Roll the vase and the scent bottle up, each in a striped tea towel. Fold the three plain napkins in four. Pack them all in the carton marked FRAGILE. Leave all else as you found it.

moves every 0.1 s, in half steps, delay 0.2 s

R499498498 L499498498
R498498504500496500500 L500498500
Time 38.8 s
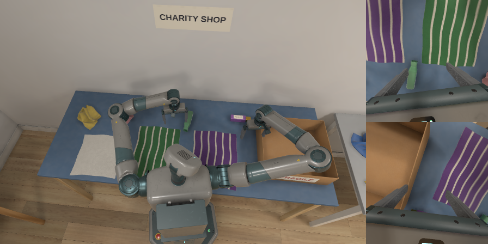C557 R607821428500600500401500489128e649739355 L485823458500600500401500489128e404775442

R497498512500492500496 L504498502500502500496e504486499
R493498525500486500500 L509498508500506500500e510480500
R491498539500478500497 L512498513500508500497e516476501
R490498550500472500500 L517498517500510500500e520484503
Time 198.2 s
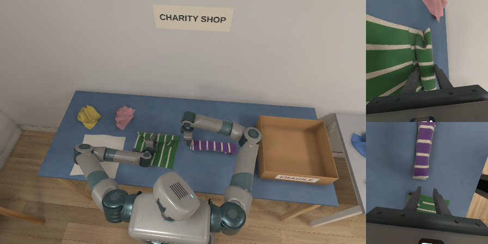C557 R507827422500600500490500400040e587766395 L448850443508551585505414551048e362789382

hold
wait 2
L500502497500500500510
L500502497500500500503
L500508493490502500500
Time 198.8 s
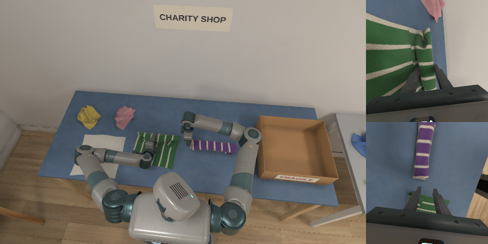C557 R507827422500600500490500400040e587766395 L448850443508550586505413550048e362790382

L501508492481502501503
L500506487471500504500
L499506481466500505509e503458520
L499506476464500505500e503456520
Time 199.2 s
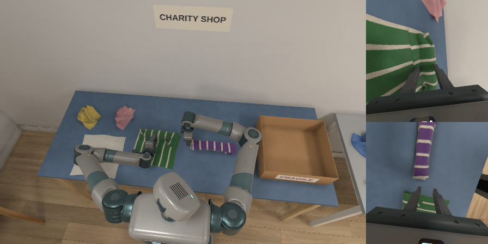C557 R507827422500600500490500400040e587766395 L448850443509555583505416554052e362787383

L497510472464500505508e500458517
L497508470465500503500e502462516
L497510465465500503508
L497506462465500503500
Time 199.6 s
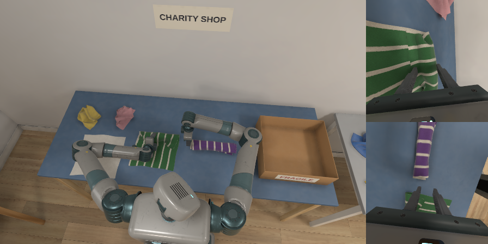C557 R507827422500600500490500400040e587766395 L448850439507571571507429570065e362779386

L497506462465500503509
L498502464470500503500
L498502467474500502500
L499496476480500503500
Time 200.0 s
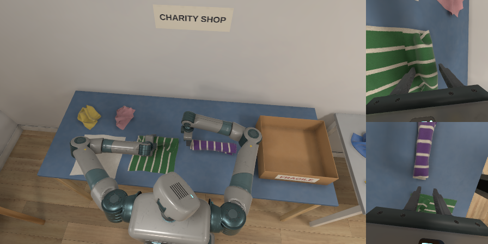C557 R507827422500600500490500400040e587766395 L447851434506583555508445583080e362774387

L500488487482500503500
L502482496480500503500
L503478500475500503500
L502476506470500503500
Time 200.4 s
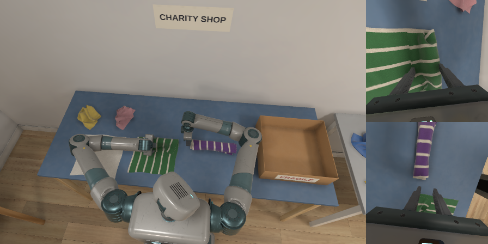C557 R507827422500600500490500400040e587766395 L447850430504590544509456589080e362770389

L503476510468500504500
L503476518467500502500
L504476522467500502500
L504478529468500504500
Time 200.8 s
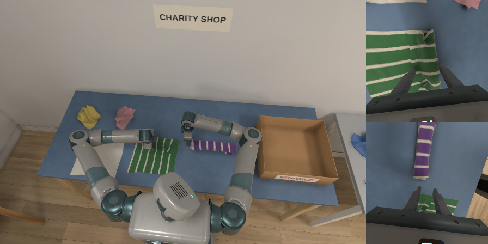C557 R507827422500600500490500400040e587766395 L447846432503597526510474596080e366764393

L505482531471500504500
L506488528475500503500
L504490522484500502500
L502494513491500502500
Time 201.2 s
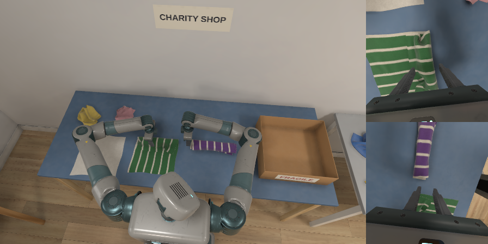C557 R507827422500600500490500400040e587766395 L448843436501600508510492599080e371761396

hold
L502498499
hold
hold
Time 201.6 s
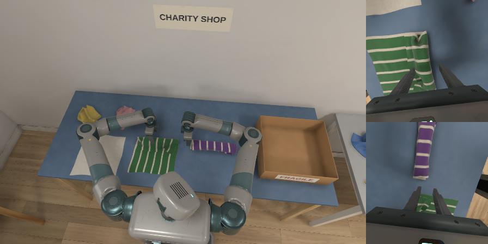C557 R507827422500600500490500400040e587766395 L448843440500600500510500599080e374761399

L499498488e500496500
L499500481500498500497e496496498
L500504480
L501514484
L501526492
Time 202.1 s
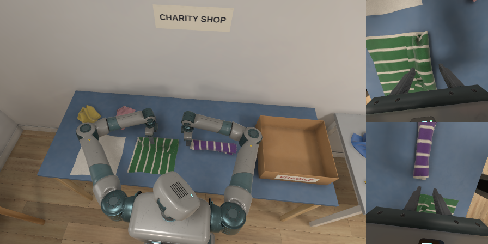C557 R507827423500600500490500400040e587766395 L448843438500600500510500600077e373760398

L499536496
L500538497
L500532497
L502520496
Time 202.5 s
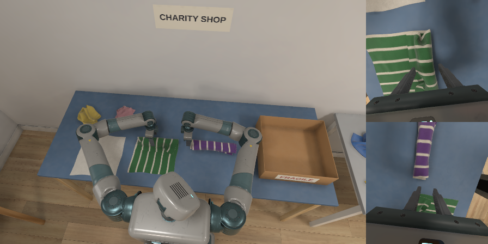C557 R507827423500600500490500400040e587766395 L448848437500600500509500600077e374764398

hold
hold
hold
L502498499500500500495
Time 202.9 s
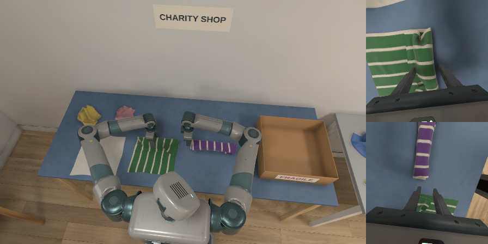C557 R507827422500600500490500400040e587766395 L448852437500600500509500600077e374765398

hold
L502498499500500500495
hold
L500496497501500502495
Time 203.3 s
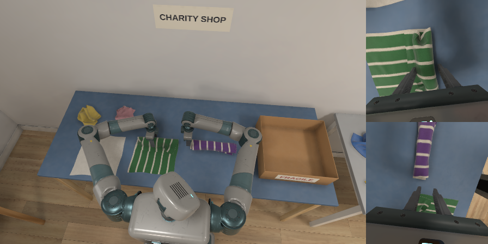C557 R507827422500600500490500400040e587766395 L448852437500600500509500600068e374765398

hold
L500498497500500500495
hold
L502498499500500500495
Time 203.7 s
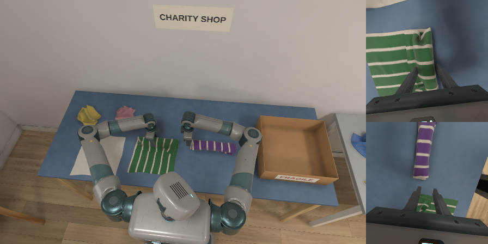C557 R507827422500600500490500400040e587766395 L448852437500600500509500600058e374765398

hold
L502496499500500500495
hold
L500498497500500500495
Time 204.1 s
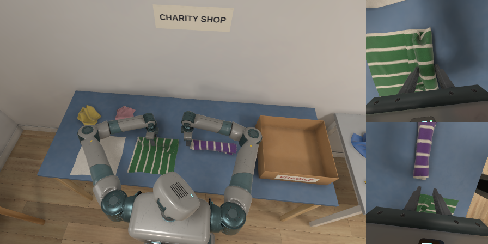C557 R507827422500600500490500400040e587766395 L448852437500600500509500600048e374765398

hold
L500498497
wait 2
L502496499507500500500
L501496502512500499500
L501494504519500499500
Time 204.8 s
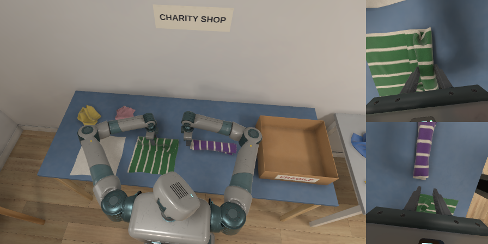C557 R507827422500600500490500400040e587766395 L448852437500600500509500600047e374765398

L502494506526500498500
L502492506532500496500
L502492506535500497500
L503492508535500497500
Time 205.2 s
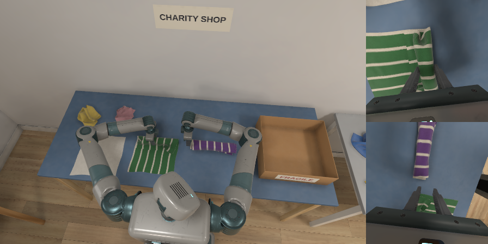C557 R507827423500600500490500400040e587766395 L448851438501599513509487599047e370765396

L502494509535500497500e482510486
L502494509535502497500
L503496508535502497500
L503496508535500497500
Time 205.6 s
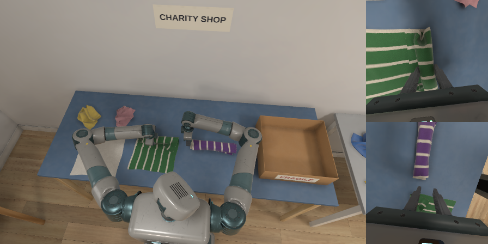C557 R507827422500600500490500400040e587766395 L448850440503594535509465593047e366767392

L503498508535500497500
L503498508534500495500
L503500508532500496500
L502500506525500497500
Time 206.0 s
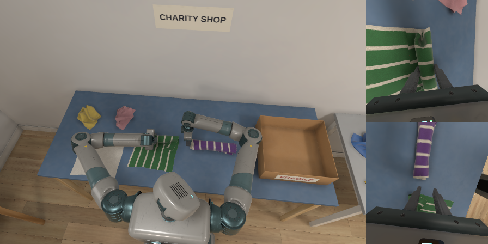C557 R507827422500600500490500400040e587766395 L448850441505584554508445583047e364773389

L502500503519500499500
hold
L502500499
hold
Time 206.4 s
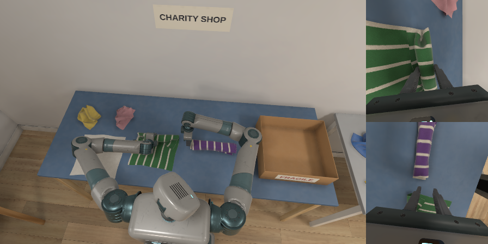C557 R507827422500600500490500400040e587766395 L448850443507575566507433574048e363778387

hold
hold
L500500497500500500510
L501500494498500501507
L501500492491500502500
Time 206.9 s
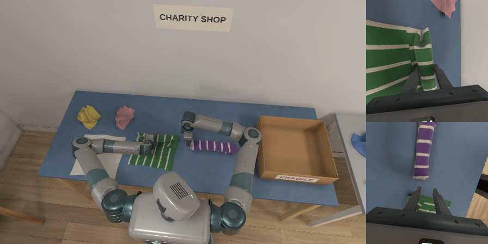C557 R507827422500600500490500400040e587766395 L448850443507574567507433574048e363778387

L500498487484500502507
L500496480477500502500
L499496471471500504511e503462515
L498492464465500503500
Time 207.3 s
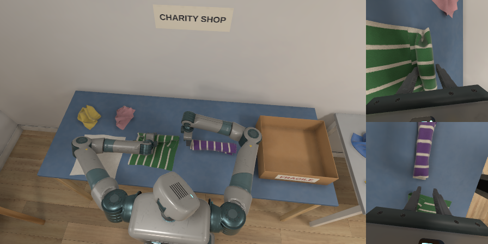C557 R507827423500600500490500400040e587766395 L448851441506578562508438578063e363776388

L497494460464500505508
L497494460464500505500
L497492462465500503504
L498492464467500502500
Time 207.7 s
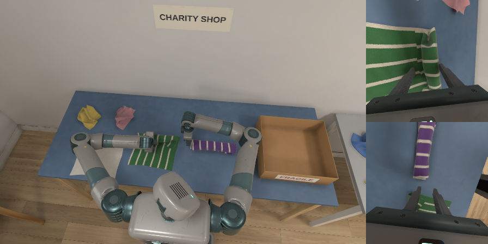C557 R507827422500600500490500400040e587766395 L448850436504588547509453588082e364770390

L498488467471500501500
L499484476477500502500
L500478487484500502500
L502474496485500503500
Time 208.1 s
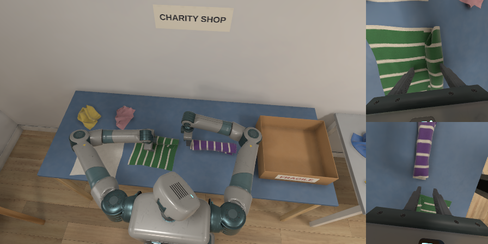C557 R507827422500600500490500400040e587766395 L447849429503596526510474596086e365765392

L502470499482500503497
L503472508480500503500
L503478518480500503500
L505484531481500501500
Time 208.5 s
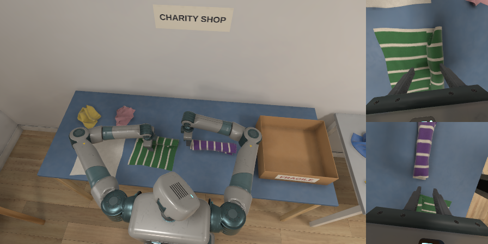C557 R507827422500600500490500400040e587766395 L447844429501599516510484598083e367761394

L506488538484500502497
L506492535486500501500e534494522
L504496529491500502500e529494519
L503498518496500501500
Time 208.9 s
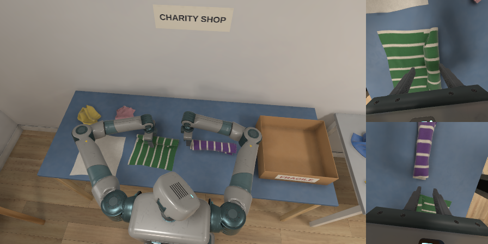C557 R507827423500600500490500400040e587766395 L448842435500600504510496599080e372759397

hold
L500496500
hold
hold
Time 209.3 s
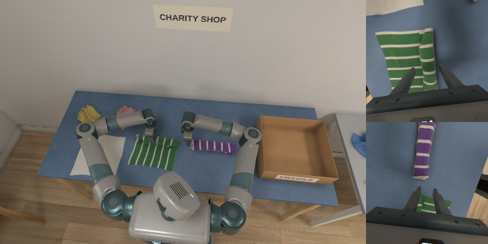C557 R507827422500600500490500400040e587766395 L448842438500600500510500599080e374759399

L502504499
L502512499
L501522502
L501530502500500500497
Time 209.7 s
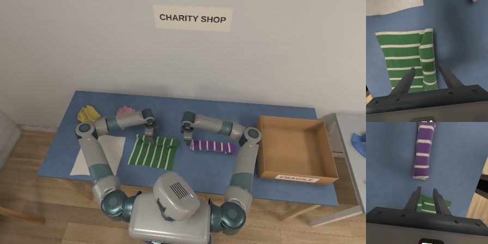C557 R507827422500600500490500400040e587766395 L448842438500600500510500599080e374759399

L501534502500500500497
L503534500
L503528500
L500520500
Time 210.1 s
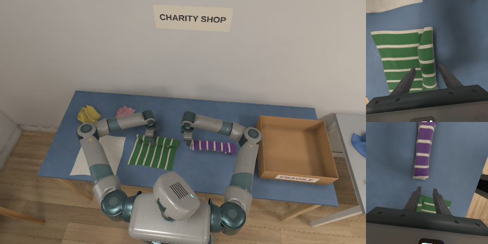C557 R507827423500600500490500400040e587766395 L448848438500600500510500599077e375763399

hold
L500502497
hold
hold
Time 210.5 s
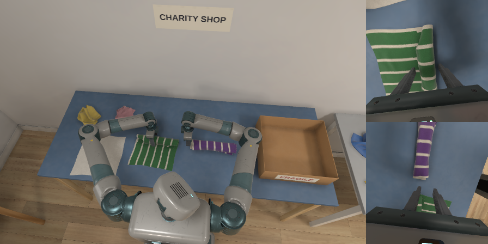C557 R507827422500600500490500400040e587766395 L448851439500600500510500599077e375764399

L502498499500498500495
hold
L502498499500500500495
hold
L500498497500500500495
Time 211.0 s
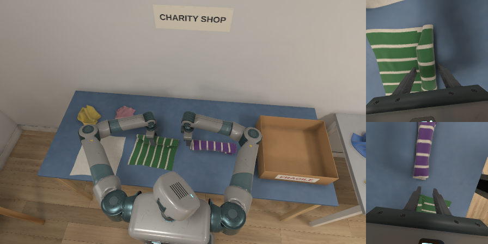C557 R507827422500600500490500400040e587766395 L448852439500600500509500600067e375764399

hold
L500498497500500500495
hold
L502498499501500502495
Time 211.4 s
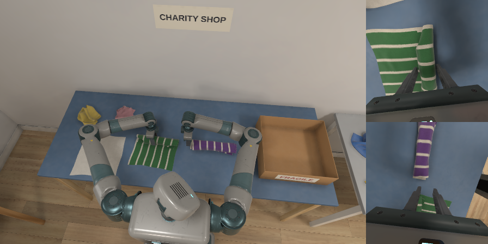C557 R507827422500600500490500400040e587766395 L448852439500600500509500600057e375765399

hold
L503496498500500500495
hold
L500498497500500500495
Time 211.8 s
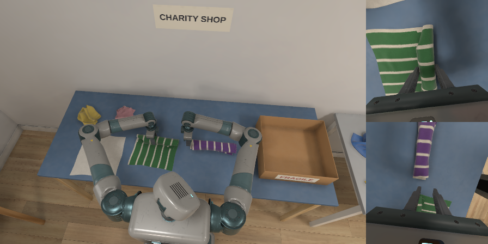C557 R507827422500600500490500400040e587766395 L448852439500600500510500600052e375764399

hold
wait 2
L502496499504500499500
L502494499512500499500
L501494502519500499500
